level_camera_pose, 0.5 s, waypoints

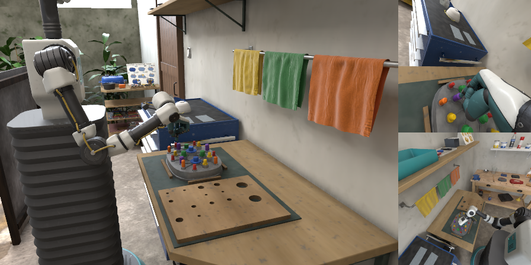R -105 426 1234, 3 100 6, 44 -7 90, 0, tips 21 44 80, 18 46 124, 6 44 75, -10 40 66, -22 39 60. Base. Camera 535, -1 31 95, 100 2 0
R474607558503600506544493590000t500500500i500500500m500500500r500500500l500500500 B500500500

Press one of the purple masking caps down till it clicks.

R475611559503600507544493589000i500502501
